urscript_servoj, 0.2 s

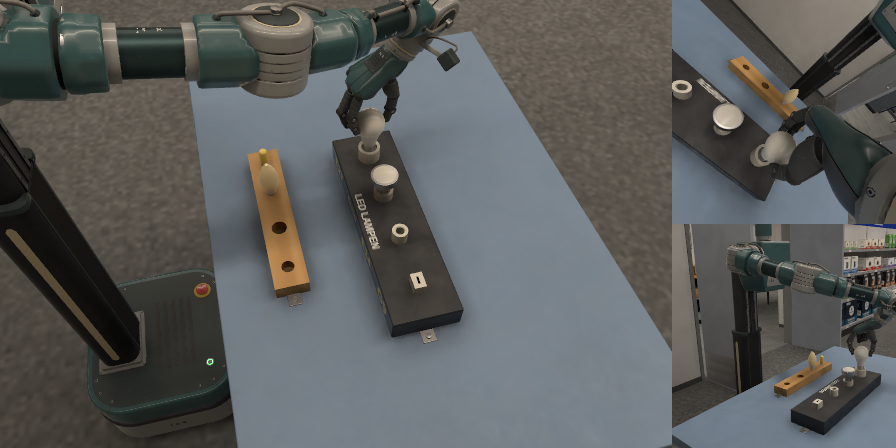R joints 79 2 -99 34 106 -111 -156, 564 -37 139, -2 -1 -100, -98 -18 2, 47, tips 14 15 124, 23 78 125, 7 78 125, -10 43 56, -22 42 51. Torso joints 780. Base. Camera 347 -770 874, 12 58 -81, 97 -23 -2
servoj([1.3796, 0.0266, -1.7360, 0.5912, 1.8581, -1.9297, -2.7256])
rq_move(129)
set_thumb([0.014, 0.015, 0.124])
set_index([0.023, 0.078, 0.125])
set_middle([0.007, 0.078, 0.125])
set_ring([-0.010, 0.043, 0.056])
set_little([-0.022, 0.042, 0.051])
set_torso([0.780])
set_base([0.000, 0.000, 0.0000])

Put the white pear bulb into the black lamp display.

servoj([1.3744, 0.0201, -1.7378, 0.5751, 1.8534, -1.9267, -2.7363])
rq_move(171)
set_thumb([0.016, 0.032, 0.121])
set_index([0.022, 0.068, 0.124])
set_middle([0.007, 0.070, 0.124])
set_ring([-0.011, 0.043, 0.056])
set_little([-0.021, 0.041, 0.051])
set_base([0.000, 0.000, -0.0005])
